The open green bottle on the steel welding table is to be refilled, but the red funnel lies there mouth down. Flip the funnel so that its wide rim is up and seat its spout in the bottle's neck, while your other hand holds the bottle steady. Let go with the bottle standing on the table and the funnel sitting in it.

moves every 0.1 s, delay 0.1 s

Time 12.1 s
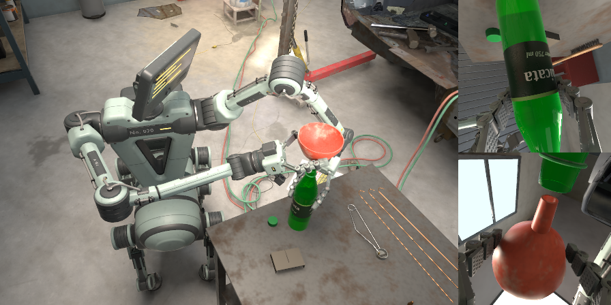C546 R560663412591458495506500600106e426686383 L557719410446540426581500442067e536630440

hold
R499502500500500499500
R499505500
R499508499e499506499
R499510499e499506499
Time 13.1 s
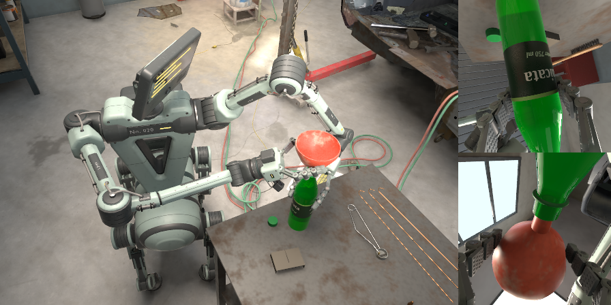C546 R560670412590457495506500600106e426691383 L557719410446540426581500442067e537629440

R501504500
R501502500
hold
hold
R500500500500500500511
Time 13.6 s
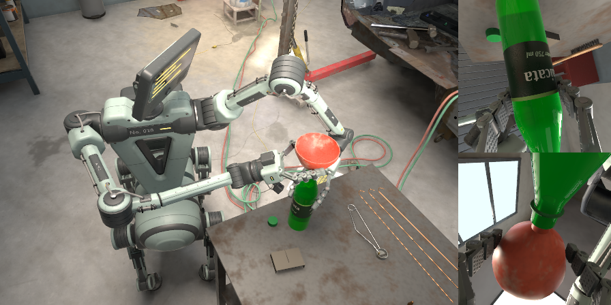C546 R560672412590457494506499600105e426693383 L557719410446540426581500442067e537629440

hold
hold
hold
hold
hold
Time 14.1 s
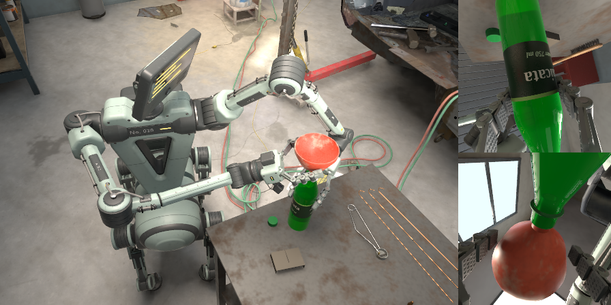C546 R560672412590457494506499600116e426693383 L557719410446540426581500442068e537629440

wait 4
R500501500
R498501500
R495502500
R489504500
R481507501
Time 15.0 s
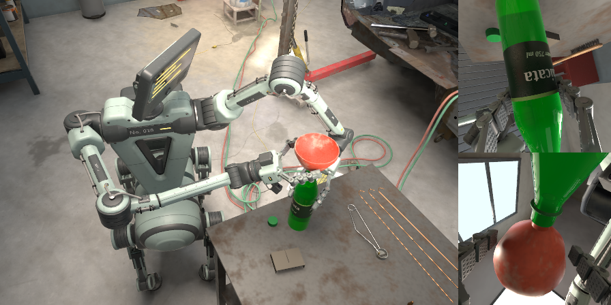C546 R558673412590457494506499600116e425693382 L557719410446540426581500442068e537629440

R471509502e478502489
R465511502e472501487
R463511502e471503488
R466510502e472507490
R475506502e479505493 L500497501
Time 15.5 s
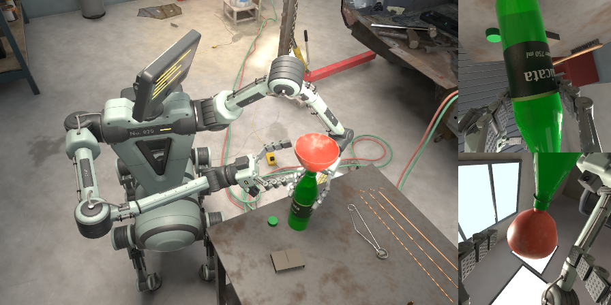C546 R541678413590458494506499600116e413695377 L557719410446540426581500441068e536630441

R485504501e487504496 L501494501
R493502501e494501498 L503488502500498500500
L507484506500496500500
L515485513500493500500
R500500500 L523488518499490500500
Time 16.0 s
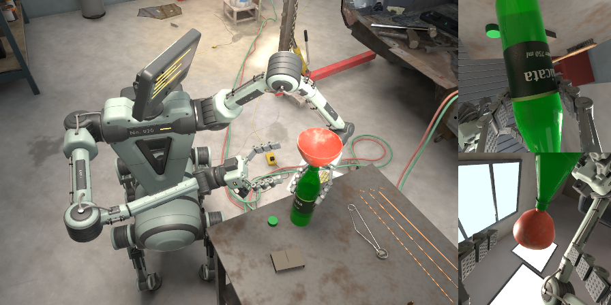C546 R535680413590457494506499600116e406696375 L559714413450541424584500445068e534627441

L531492525499486500500
L536496530500483500500
L539498533500482500500
L540499533500481500500
L540500533500481500500
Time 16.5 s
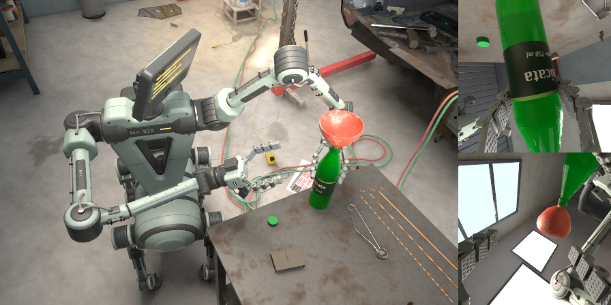C546 R535680413590457495506499600116e406696375 L578712428475541412596500472068e540627449

L539500532500481500500
L535503529500483500500
L530506525500486500500
L522510518500490500500
L513511511500493500500
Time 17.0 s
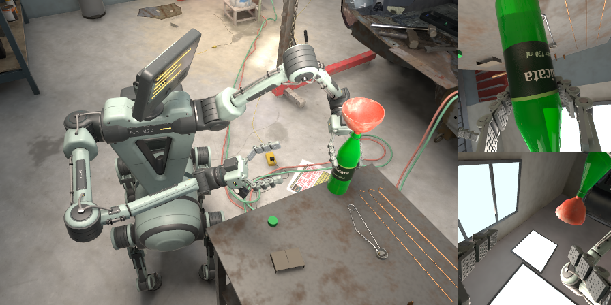C546 R535680413590457495506499600116e406696375 L596714443501541409600500501068e548631458

L506511505
L501509502500499500500
L500505500
L500502500
hold
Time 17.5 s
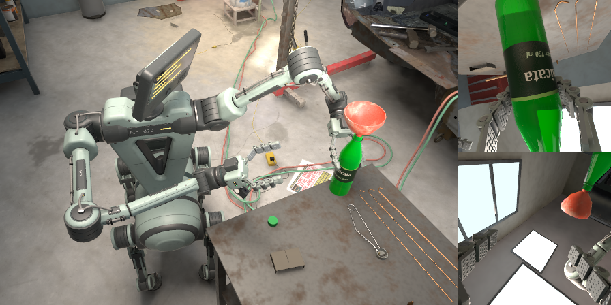C546 R535680413590457494506499600116e406696375 L599719446507540409600500507068e551634460

hold
L500501500500500500540
L500501500500500500540
L500501500500500500540
L500501500500500500540
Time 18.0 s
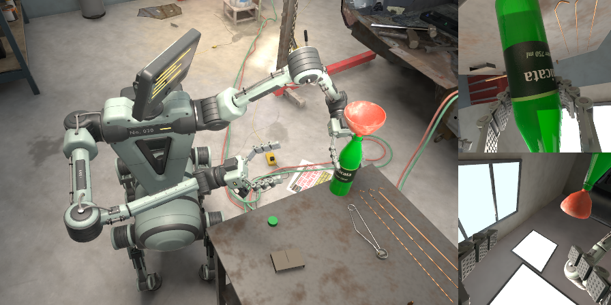C546 R535680413590457494506499600116e406696375 L599719446507540409600500507069e552634460

L500500500500500500540
L500500500500500500534
hold
hold
hold
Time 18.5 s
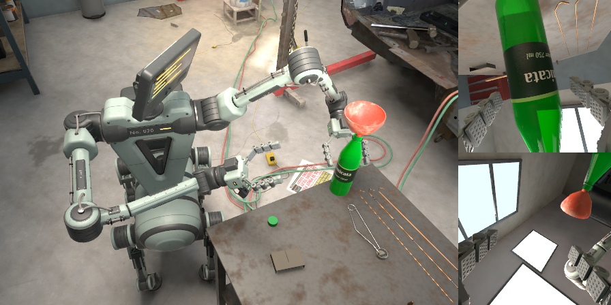C546 R535680413590457494506499600116e406696375 L600719446507540409600500507111e552635460

hold
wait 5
L499498503
L499496508
L499492517
L498489527
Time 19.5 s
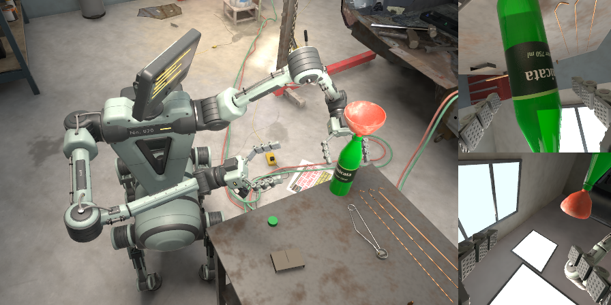C546 R535680413590457494506499600116e406696375 L599719447507540409600500507116e552634461

L497486534e502498515
L497484535
L498487528
L499493518
L499497509
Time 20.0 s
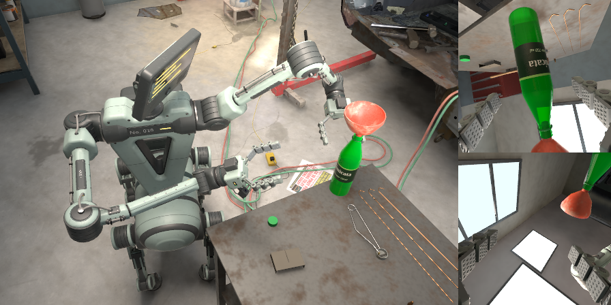C546 R535680413590457495506500600116e406696375 L598711464507540409600500507116e553634467

hold
hold
hold
hold
hold
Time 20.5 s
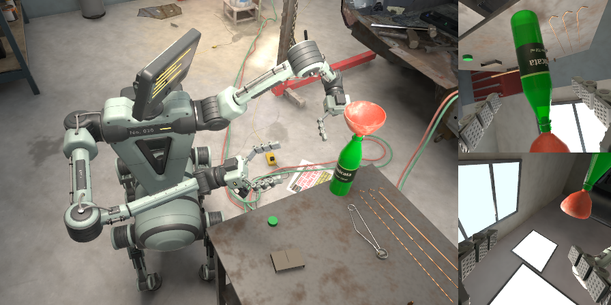C546 R535680413590457494506499600116e406696375 L598710466507540409600500507116e553634468

hold
hold
hold
hold
hold
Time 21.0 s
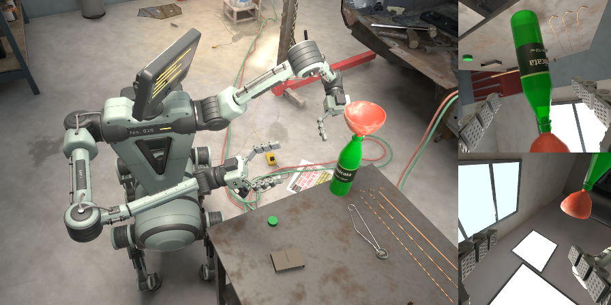C546 R535680413590457494506499600116e406696375 L598710466507540409600500507116e553634468

done
